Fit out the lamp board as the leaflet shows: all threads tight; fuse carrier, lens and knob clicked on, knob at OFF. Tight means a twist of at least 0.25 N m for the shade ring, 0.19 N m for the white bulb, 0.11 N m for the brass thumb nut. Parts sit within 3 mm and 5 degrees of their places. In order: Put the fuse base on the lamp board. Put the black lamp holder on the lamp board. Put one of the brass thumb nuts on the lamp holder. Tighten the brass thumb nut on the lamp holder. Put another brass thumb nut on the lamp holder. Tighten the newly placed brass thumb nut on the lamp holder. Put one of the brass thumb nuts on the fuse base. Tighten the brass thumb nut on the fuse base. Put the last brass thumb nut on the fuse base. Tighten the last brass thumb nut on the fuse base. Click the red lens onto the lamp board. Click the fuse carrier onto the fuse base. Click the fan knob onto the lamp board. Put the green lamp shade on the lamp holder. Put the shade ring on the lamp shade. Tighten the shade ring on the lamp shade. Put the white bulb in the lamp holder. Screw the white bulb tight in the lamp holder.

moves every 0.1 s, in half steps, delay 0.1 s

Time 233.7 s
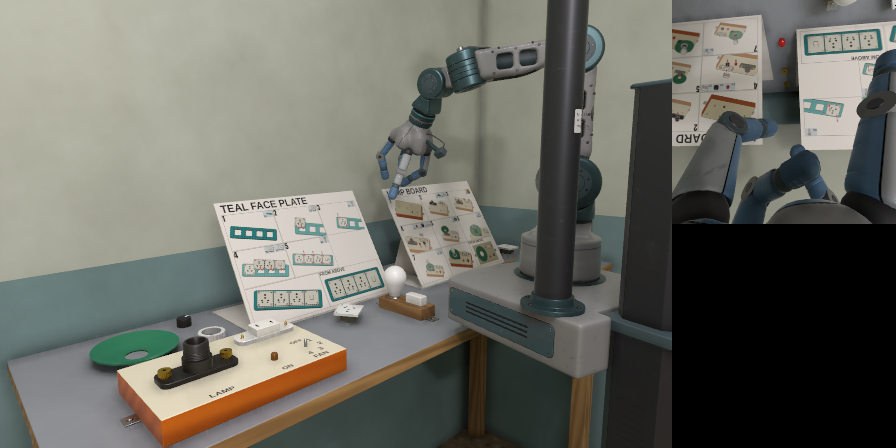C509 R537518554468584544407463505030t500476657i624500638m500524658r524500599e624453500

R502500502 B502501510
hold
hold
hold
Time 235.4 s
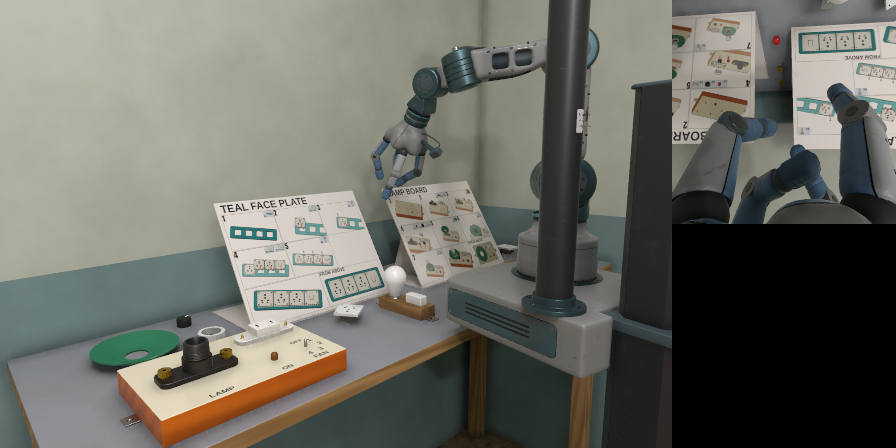C509 R535518553467584543407463503030t500476657i582500662m500524658r524500599e622453501

R498500502i487500502
R492496519500498498500i487500501
R484492538499494494500i487500501
R474490559499490490500i487500500
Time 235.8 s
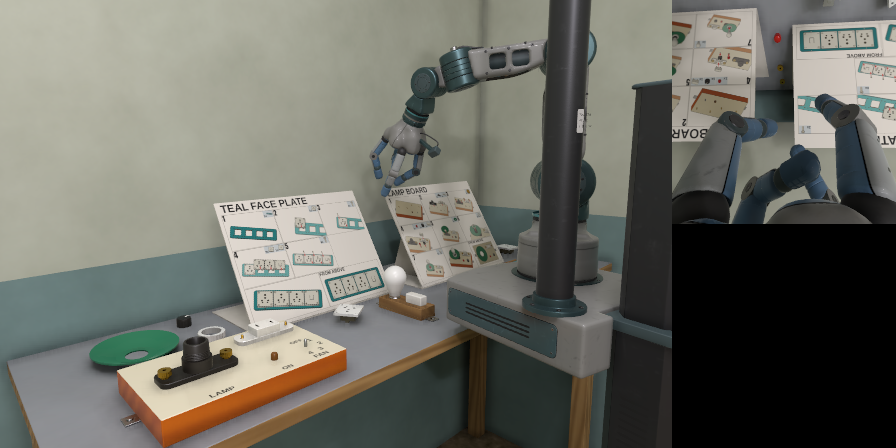C509 R534518554468584543407463502030t500476657i564500665m500524658r524500599e620453502

R465488572499486488500i487500500
R462486578499484486500i487500499
R464488580500484484500i487500499
R464492580500482482500i487500498
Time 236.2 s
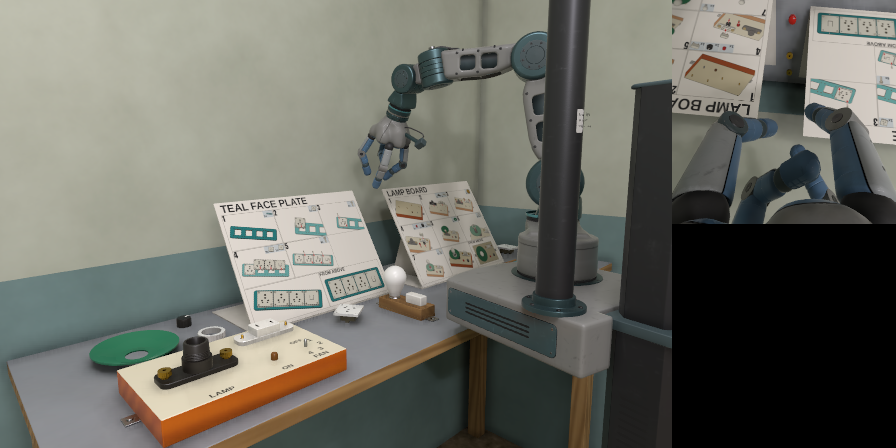C509 R527515571472588538404473492030t500476657i547500665m500524658r524500599e607455508

R462496580500480482500i489500498
R464506576500478480500i491500498
R469518568500478480500i493500498
R478536544498484484500i495500498
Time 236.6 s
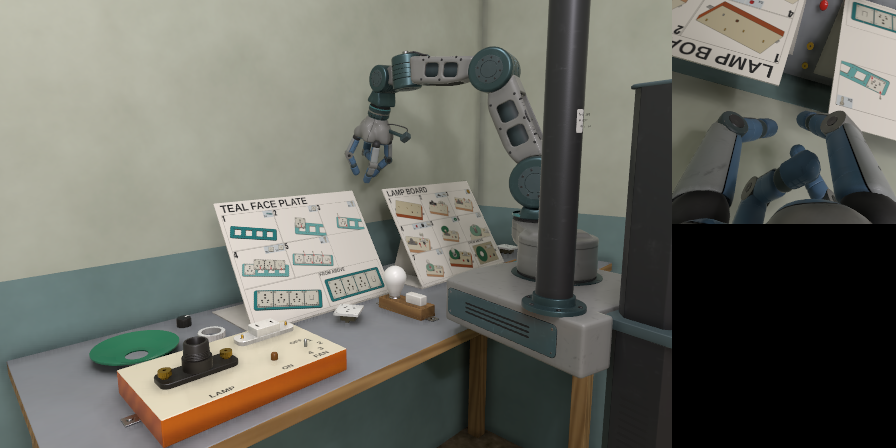C509 R519515587480592533403488477030t500476657i534500663m500524658r524500599e589459519

R490550521499490488500i496500498
R499552506497496492500i496500498
R502550500493500495500i496500498
R502548498491504495500i496500498
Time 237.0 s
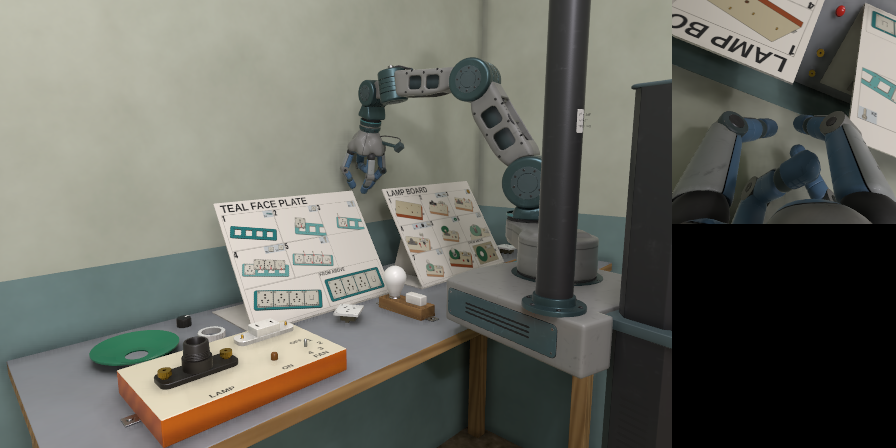C509 R517526591486595529404495471030t500476657i529500660m500524658r524500599e580463525

R502546496491504495500i497500498
R500536496494502497500i497500498
R500524500496502498500e497514510
R502512502
